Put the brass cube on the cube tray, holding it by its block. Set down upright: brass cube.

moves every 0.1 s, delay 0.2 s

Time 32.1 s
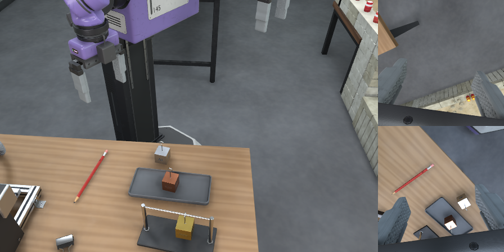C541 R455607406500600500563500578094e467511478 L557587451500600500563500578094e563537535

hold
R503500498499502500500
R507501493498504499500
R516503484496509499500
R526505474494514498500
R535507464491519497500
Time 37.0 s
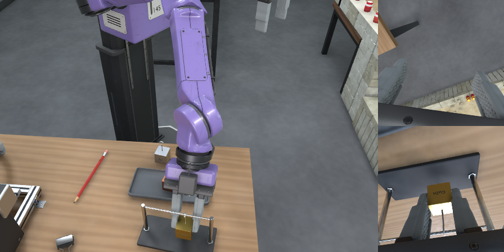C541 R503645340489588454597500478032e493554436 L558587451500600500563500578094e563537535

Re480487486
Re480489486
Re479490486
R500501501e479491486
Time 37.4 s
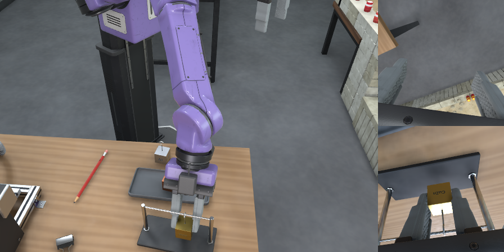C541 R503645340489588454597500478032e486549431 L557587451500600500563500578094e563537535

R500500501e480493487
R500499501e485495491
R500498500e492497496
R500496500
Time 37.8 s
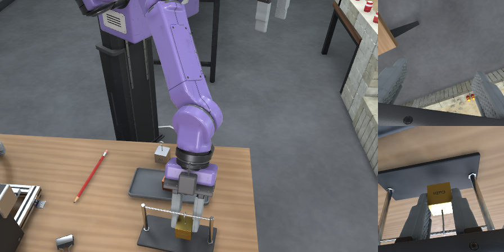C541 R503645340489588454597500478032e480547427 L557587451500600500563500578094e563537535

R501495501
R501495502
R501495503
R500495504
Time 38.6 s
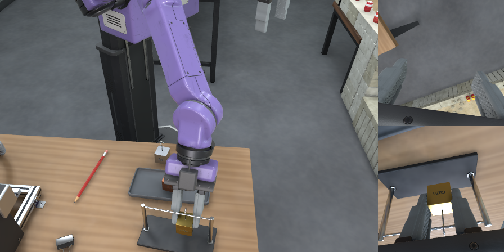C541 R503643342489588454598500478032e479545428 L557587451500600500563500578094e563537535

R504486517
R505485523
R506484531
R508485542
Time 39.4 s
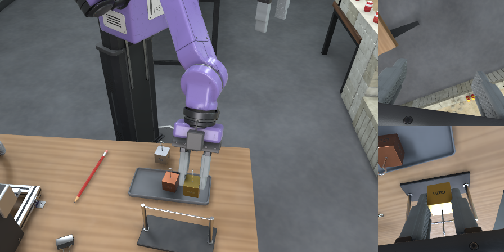C541 R507634363490588454598500478032e484531445 L557587451500600500563500578094e563537535

R503499521500500500500
hold
R501500504
hold
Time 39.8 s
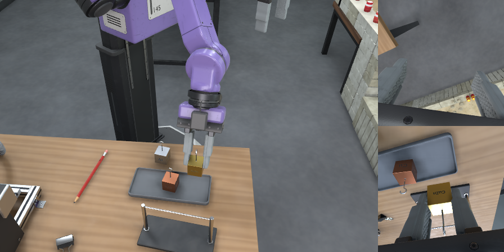C541 R509633372490588454598500478032e485528452 L557587451500600500563500578094e563537535

hold
R500499501
hold
hold
R500498501
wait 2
R500499501
hold
R500499501
hold
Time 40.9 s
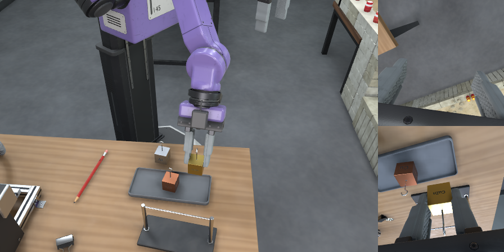C541 R509633372489588454598500478032e485528453 L558587451500600500563500578094e563537535

R500502501
R500508501
R500517501
R500525500
R500529500
R500529500
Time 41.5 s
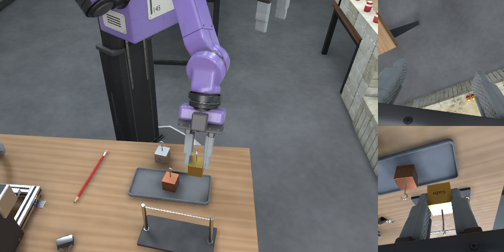C541 R509637373489588454598500478032e488531451 L557587451500600500563500578094e563537535

R500524501
R500519501
R499514501
R500509501
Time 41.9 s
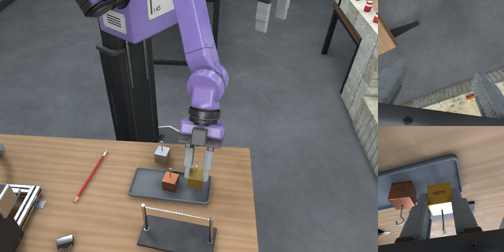C541 R509647372489588454598500478032e492537449 L558587451500600500563500578094e563537535

R500504500
hold
hold
R500499501499500500512
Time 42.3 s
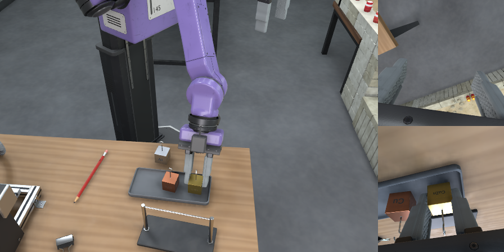C541 R509651372489588454598500478032e493539449 L558587451500600500563500578094e563537535

R500500501
R500500501500500500500
hold
hold
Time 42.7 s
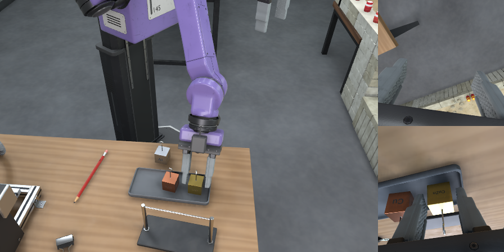C541 R509650373490588453598500478044e493539449 L557587451500600500563500578094e563537535

R500497500
R500492500
R500481502
R501468504
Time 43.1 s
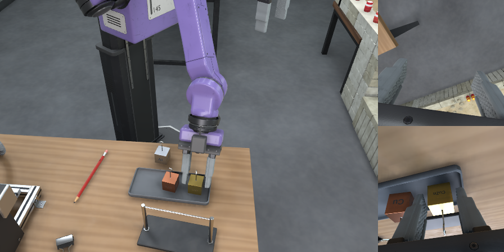C541 R509650372490588454598500478044e493538449 L557587451500600500563500578094e563537535

R501457508e481470513
R503450511
R502451513
R503456514500500500540
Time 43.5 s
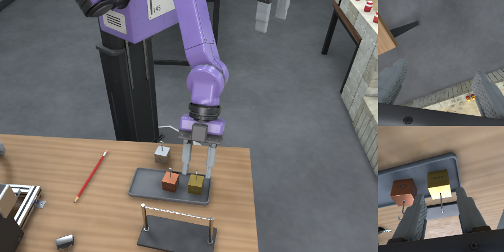C541 R509639374490588454598500478044e487529453 L558587451500600500563500578094e563537535

R502467512500500500540
R502478509500500500536
R502488505
R501495502
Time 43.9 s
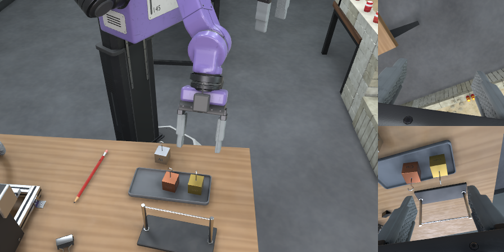C541 R510624379490588453598500478086e482522460 L557587451500600500563500578094e563537535

hold
hold
hold
hold
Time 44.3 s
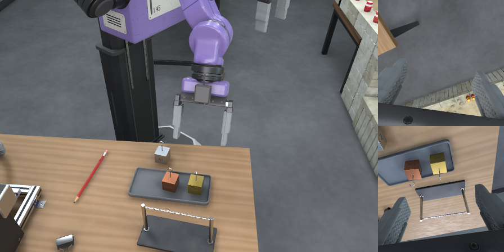C541 R510622380490588453598500478094e481521461 L557587451500600500563500578094e563537535

hold
hold
hold
R500500499
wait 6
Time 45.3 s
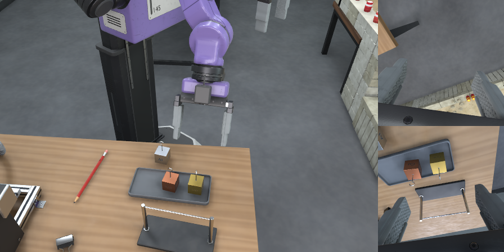C541 R510622379490588453598500478094e481521460 L557587451500600500563500578094e563537535

hold
hold
hold
hold
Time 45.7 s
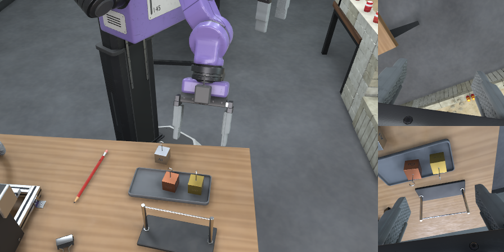C541 R510622379490588453598500478094e481521460 L557587451500600500563500578094e563537535

hold
hold
hold
hold
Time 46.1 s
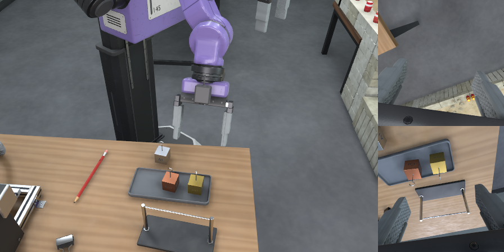C541 R510622379490588453598500478094e481521460 L557587451500600500563500578094e563537535

done
